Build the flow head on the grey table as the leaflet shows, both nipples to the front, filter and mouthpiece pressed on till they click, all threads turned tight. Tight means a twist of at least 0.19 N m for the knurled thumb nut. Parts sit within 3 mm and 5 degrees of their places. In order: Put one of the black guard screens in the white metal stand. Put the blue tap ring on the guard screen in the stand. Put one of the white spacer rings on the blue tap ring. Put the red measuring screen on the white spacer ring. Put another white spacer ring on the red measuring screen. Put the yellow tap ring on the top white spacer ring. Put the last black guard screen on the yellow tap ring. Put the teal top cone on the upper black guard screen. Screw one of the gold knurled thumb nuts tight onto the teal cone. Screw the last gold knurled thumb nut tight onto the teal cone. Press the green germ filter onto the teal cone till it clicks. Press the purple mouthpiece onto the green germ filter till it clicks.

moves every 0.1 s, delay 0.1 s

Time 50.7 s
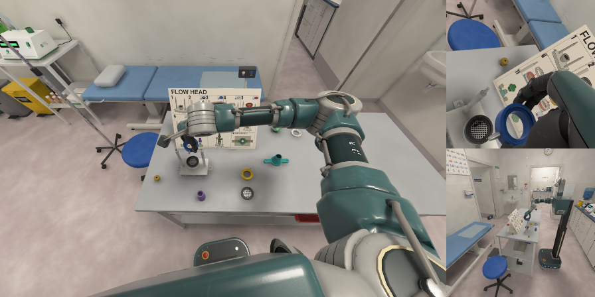C555 R468615335500600500438500579049t516513625i524577626m506578625r490543556l478542550e567566321 E490555

R495504499500498500500
hold
R498500499500500500500
hold
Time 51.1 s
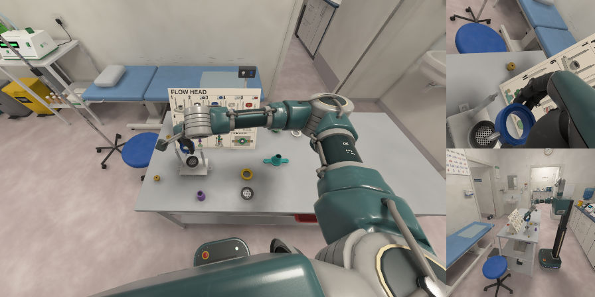C555 R466616335500600500436500577049t516513625i524577626m506578625r490543556l478542550e565567321 E490555

hold
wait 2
R500499498
hold
hold
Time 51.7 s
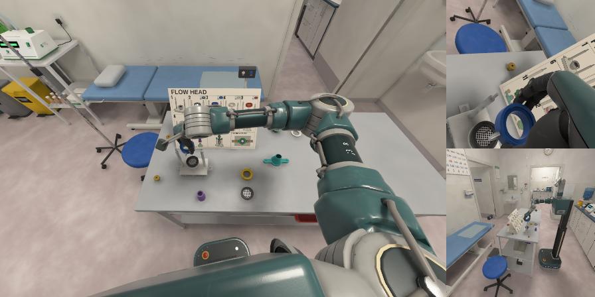C555 R467616335500600500436500577049t516513625i524577626m506578625r490543556l478542550e566567321 E490555

hold
R498511501500501500500
R497524502500503500500
R497533501t500512499e496515498
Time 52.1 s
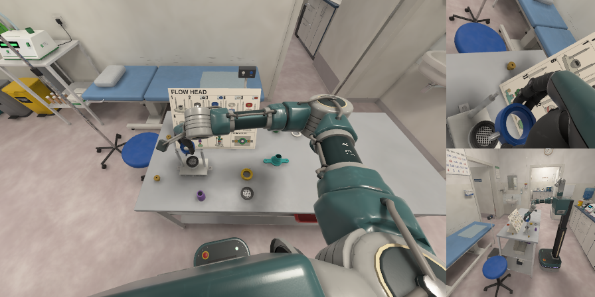C555 R466621336500600500438500578049t516513625i524577626m506578625r490543556l478542550e565569321 E490555

R498533500
R499529499
R499525498
R499516498
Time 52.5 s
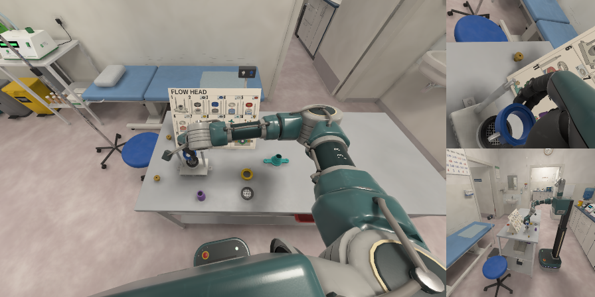C555 R466633336500600499438500579049t516513625i524577626m506578625r490543556l478542550e564575319 E490555

R499509499
hold
R499501499
hold
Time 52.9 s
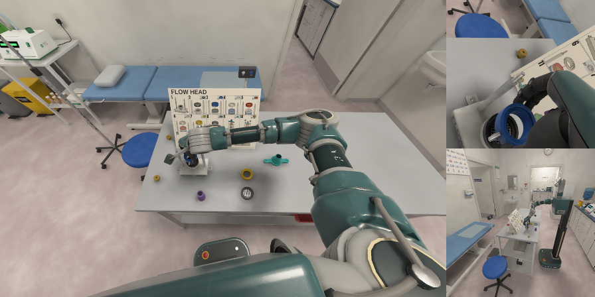C555 R466636336500600500438500579049t516513625i524577626m506578625r490543556l478542550e564577319 E490555

hold
R500503499
R500506499
R500510499500501500500
R499511498
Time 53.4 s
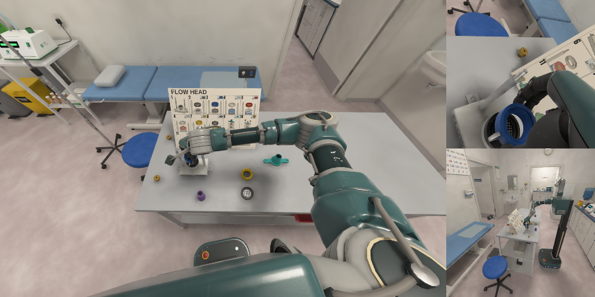C555 R466638336500600500439500579049t516513625i524577626m506578625r490543556l478542550e564578318 E490555

R499511498
R499509499
R499508499
R499507499
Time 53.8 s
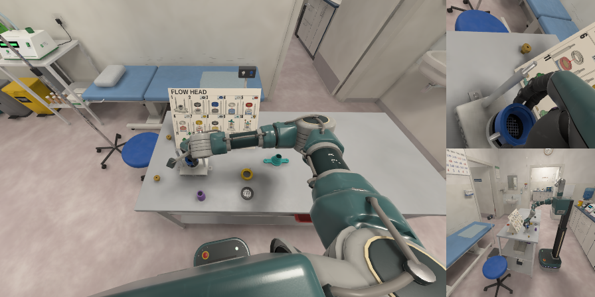C555 R466642336500600499439500579049t516513625i524577626m506578625r490543556l478542550e564581318 E490555

R499505499
R500504499
hold
hold
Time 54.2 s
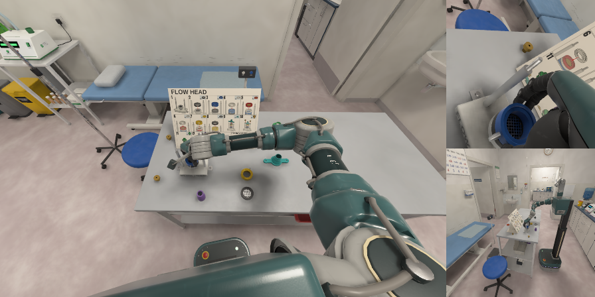C555 R466643336499600500439500579050t515513625i524578626m506578626r490543556l478542550e564582317 E490555

hold
Rt500506500i499497500m500497500
R500501499t500501500i500500501m500500501
Rt500499500i500501500m500501500
Rt500499500i500502500m500502500
Rt500498500i500502499m500502499
R499499498t500497500i500503500m500503500
R499499498t500495500i500506500m500505500r500498504l500499503
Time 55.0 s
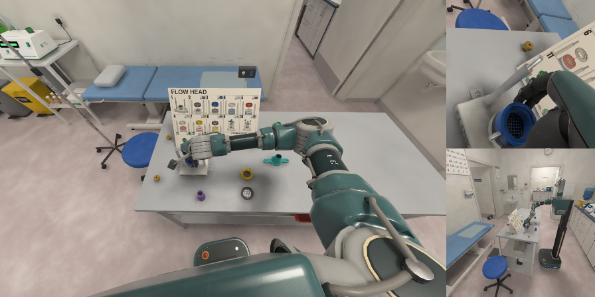C555 R466644336500600500439500579055t515510625i524580626m506581625r490543556l478542550e564582317 E490555

Rt500498500i500505500r500499503
R499497499r500498507l501498506
R499485499t500495500i500506500m500507500r500500504l500499503e501488504
R499470499t500489500i500511500m500512500r500500504
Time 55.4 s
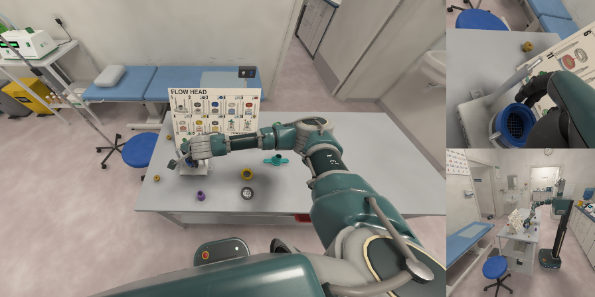C555 R466642336500600499439500579064t515507625i524586626m506586625r490541562l478540556e564580318 E490555

R499458499t500488500i500512500m500513500r500500502l500500502
R500452499r500500502
R501449500e503472506
R505450501500502500500r500499501l501500502e505469505
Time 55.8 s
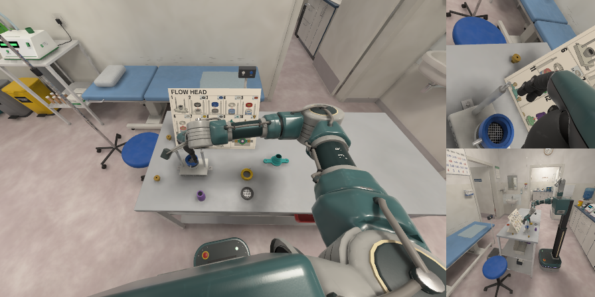C555 R466623336499600500439500579088t515495625i524598626m506599625r490541564l478540558e565570320 E490555

R520459507500507499500r500499501e518476499
R538472514500513499500r500499501e529484492
R551490519500518500500l500499501e538492486
R557503521500520500500
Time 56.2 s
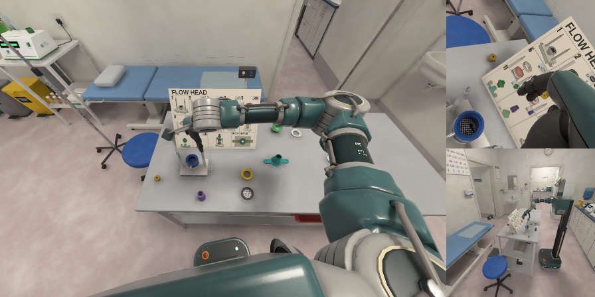C555 R480611341499600500453500588088t515495625i524598626m506599625r490540566l479539559e576563318 E490555

R558510522500520500500
R558510523500520499500
R558510523500521499500e535501476
R559510523500521499500e532498476
